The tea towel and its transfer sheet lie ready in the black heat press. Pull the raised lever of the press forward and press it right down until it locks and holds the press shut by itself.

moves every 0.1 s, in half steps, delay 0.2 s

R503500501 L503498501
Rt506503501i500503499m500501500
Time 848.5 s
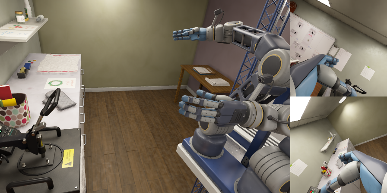C530 R544536459406516470474521594081t513490603i518589604m503590605r489590602e602535368 L535551342419504558558516580081t513510603i518411604m503411605r489410602e663534358

Rt531522501i501508497m500508499r500503499
Rt549548489i503521488m500521494r499511496
Rt543570472i504527481m500528489r497524487
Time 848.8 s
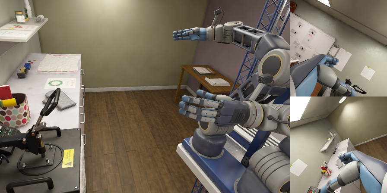C530 R544536459406516470474521594081t516491604i518590604m503590605r489590602e602535367 L535551342419504558558516580081t513510603i518411604m503411605r489410602e663534358

Rt510576460i504523481m500526486r496526483
Rt489555468i502514486m500519486
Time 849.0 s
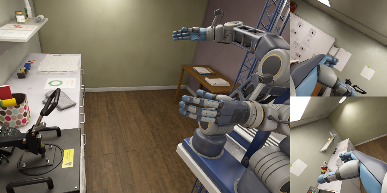C530 R544536459406516470474521594065t561531595i520608594m503609600r488601598e602535367 L535551342419504558558516580081t513510603i518411604m503411605r489410602e663534358

Ri501504496m501508493r499507493
Rt491509495i500501499m501502498
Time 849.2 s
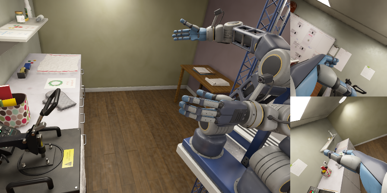C530 R544536459406516470474521594032t560575569i522618585m503623591r486617586e602535367 L535551342419504558558516580081t513510603i518411604m503411605r489410602e663534358

Rt496502499i499483510m500490507r500496503
Rt501498502i498463511m500470512r501481511
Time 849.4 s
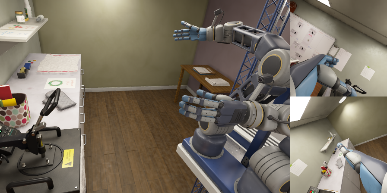C530 R544536459406516470474521594025t552584564i522619584m504626589r486619585e602535367 L535551342419504558558516580081t513510603i518411604m503411605r489410602e663534358

Rt501497503i498455503m500454507r502463510
Rt504496502i498467494m500459499r503457503
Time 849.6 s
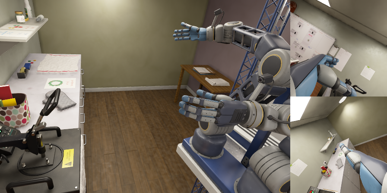C530 R544536459406516470474521594017t551585564i521609591m504620593r486616587e602535367 L535551342419504558558516580081t513510603i518411604m503411605r489410602e663534358

Rt502497502m500474493r502468495
Rt502498501i500494497
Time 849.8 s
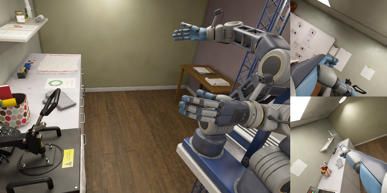C530 R544536458406516470474521594000t552582566i520573591m504582598r488583596e602535367 L535551342419504558558516580081t513510603i518411604m503411605r489410602e663534358

Ri500498499r500494497
Rr500497498
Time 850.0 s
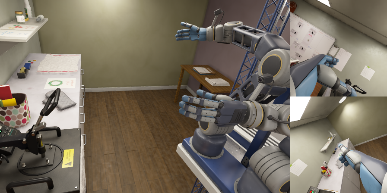C530 R544536459406516470474521594000t554581567i519568589m504572594r489569591e602535367 L535551342419504558558516580081t513510603i518411604m503411605r489410602e663534358

R495502498503498501500
R484506491509496501500
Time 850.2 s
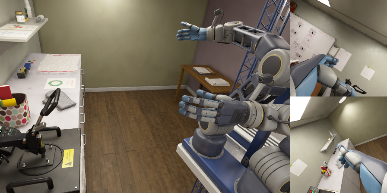C530 R544536459406516470474521594000t554580567i519568588m504571593r489567590e602535367 L535551342419504558558516580081t513510603i518411604m503411605r489410602e663534358

R467514480515492501500
R451522471523488500500
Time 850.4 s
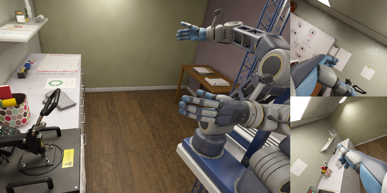C530 R542537457406516470473518594000t554580567i519567588m504571593r489566589e603536367 L535551342419504558558516580081t513510603i518411604m503411605r489410602e663534358

R438528465527486498500e512506491
R435532462530486500500e509504495
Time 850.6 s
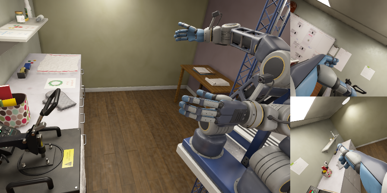C530 R538539455407518468469513594000t554580567i519567588m504571593r489566589e605536366 L535551342419504558558516580081t513510603i518411604m503411605r489410602e663534358

R432532461532484501500e511500502
R432532459532484501500e510496509
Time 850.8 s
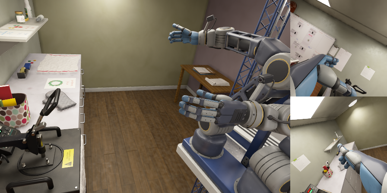C530 R529543450410523464463500593000t554580567i519567588m504571593r489566589e606537365 L535551342419504558558516580081t513510603i518411604m503411605r489410602e663534358

R432532461532484499500e503494514
R432532461532484499500e496490518
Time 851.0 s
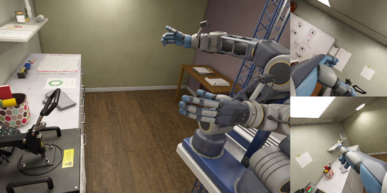C530 R523546446411527462459491591000t554580567i519567588m504571593r489566589e607537366 L535551342419504558558516580081t513510603i518411604m503411605r489410602e663534358

R432532459532484501500e491488521
R432532459532484501500e483486523
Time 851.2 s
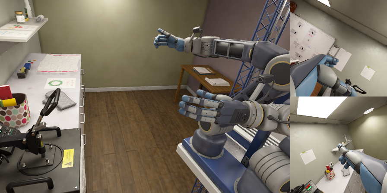C530 R515550442414532461453480586000t554580567i519567588m504571593r489566589e607536368 L535551342419504558558516580081t513510603i518411604m503411605r489410602e663534358

R432532459532484501500e477484525
R432532461532484501500e472484529
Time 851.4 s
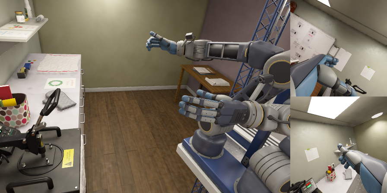C530 R508554437416536459448470580000t554580567i519567588m504571593r489566589e605534371 L535551342419504558558516580081t513510603i518411604m503411605r489410602e663534358

R432532461532484501500e469484531
R432530459532484501500e465484532
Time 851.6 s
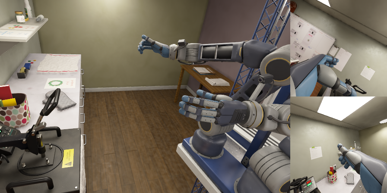C530 R498559431419542459442458570000t554580567i519567588m504571593r489566589e602532374 L535551342419504558558516580081t513510603i518411604m503411605r489410602e663534358

R432530459532484499500e463482537
R432530459532484499500e460482542
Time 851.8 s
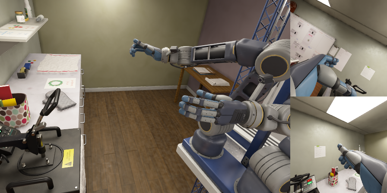C530 R490562426422547460438450561000t554580567i519567588m504571593r489566589e598530377 L535551342419504558558516580081t513510603i518411604m503411605r489410602e663534357

R432532459532484501500e460484549
R432532459532484501500
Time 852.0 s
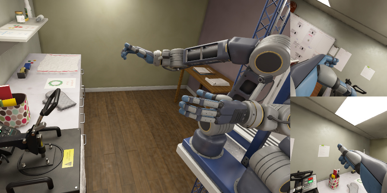C530 R484565423424551461435445553000t554580567i519567588m504571593r489566589e594528382 L535550342419504558558516580081t513510603i518411604m503411605r489410602e663534358

R432530459532484501500e466482587
R432532459534484500500e466484617
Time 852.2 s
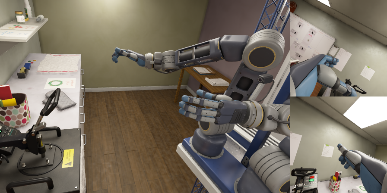C530 R475570417427557463432438539000t554580567i519567588m504571593r489566589e589527389 L535551342419504558558516580081t513510603i518411604m503411605r489410602e663534358

R433530459532484501500
R436526460532484501500e453506650
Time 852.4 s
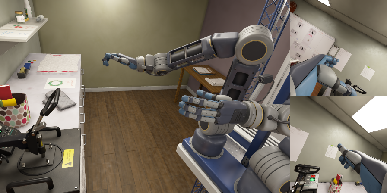C530 R469573413428560465431434530000t554580567i519567588m504571593r489566589e585525401 L535551342419504558558516580081t513510603i518411604m503411605r489410602e663534357

R436528460532484501500
R435534456532484499500
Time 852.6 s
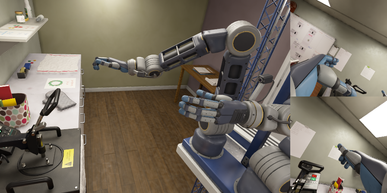C530 R459577408430565469429431515000t554580567i519567588m504571593r489566589e580525418 L535550342419504558558516580081t513510603i518411604m503411605r489410602e663534357

R437532462532484499500e424524532
R439530463530486502500e428522501
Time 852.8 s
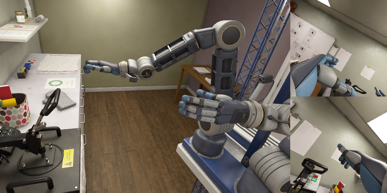C530 R454580404432567472429430506000t554580567i519567588m504571593r489566589e572528428 L535551342419504558558516580081t513510603i518411604m503411605r489410602e663534358

R448524464526488501500e439518484
R462516473520490501500e456512480
